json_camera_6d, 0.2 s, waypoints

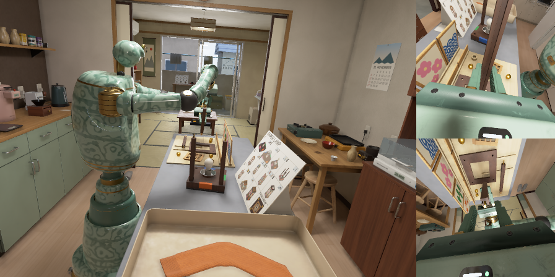R -16 -211 1400, -12 67 73, -99 -4 -12, 40. L -33 -106 1521, 6 73 -68, -99 -3 -12, 19. Base. Camera 1405, 7 -95 -30
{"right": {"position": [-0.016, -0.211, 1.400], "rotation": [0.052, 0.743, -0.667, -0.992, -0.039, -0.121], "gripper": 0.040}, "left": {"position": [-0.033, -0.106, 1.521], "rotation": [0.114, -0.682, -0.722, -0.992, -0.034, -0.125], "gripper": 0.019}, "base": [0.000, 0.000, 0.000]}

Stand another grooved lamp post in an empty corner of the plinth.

{"right": {"position": [-0.016, -0.202, 1.412], "rotation": [0.052, 0.743, -0.668, -0.992, -0.040, -0.121], "gripper": 0.040}, "left": {"position": [-0.033, -0.106, 1.521], "rotation": [0.114, -0.682, -0.722, -0.992, -0.034, -0.124], "gripper": 0.009}, "base": [0.000, 0.000, 0.000]}
